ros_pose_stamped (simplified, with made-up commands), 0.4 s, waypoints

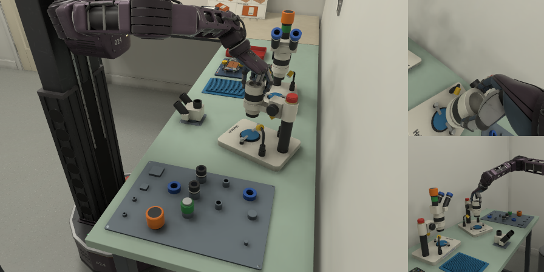R 573 -34 199, 0 -1 -100, 100 -10 0, 51, tips 13 7 105, 20 70 106, 5 70 105, -9 36 47, -18 36 42. Base. Camera 673 -918 651, -23 78 -59, 96 28 0
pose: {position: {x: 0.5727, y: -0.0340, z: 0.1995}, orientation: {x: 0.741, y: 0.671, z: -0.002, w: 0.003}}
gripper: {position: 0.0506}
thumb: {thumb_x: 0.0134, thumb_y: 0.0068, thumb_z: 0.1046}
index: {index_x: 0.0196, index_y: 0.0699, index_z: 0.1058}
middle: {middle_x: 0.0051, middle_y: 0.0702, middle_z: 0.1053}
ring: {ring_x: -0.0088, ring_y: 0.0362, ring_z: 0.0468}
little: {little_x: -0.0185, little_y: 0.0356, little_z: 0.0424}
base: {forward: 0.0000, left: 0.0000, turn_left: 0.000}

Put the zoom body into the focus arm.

pose: {position: {x: 0.5726, y: -0.0343, z: 0.2008}, orientation: {x: 0.741, y: 0.672, z: -0.003, w: 0.003}}
gripper: {position: 0.0526}
thumb: {thumb_x: 0.0136, thumb_y: 0.0047, thumb_z: 0.1046}
index: {index_x: 0.0197, index_y: 0.0724, index_z: 0.1057}
middle: {middle_x: 0.0052, middle_y: 0.0725, middle_z: 0.1054}
ring: {ring_x: -0.0091, ring_y: 0.0356, ring_z: 0.0466}
little: {little_x: -0.0181, little_y: 0.0356, little_z: 0.0423}
base: {forward: 0.0000, left: -0.0001, turn_left: 0.000}
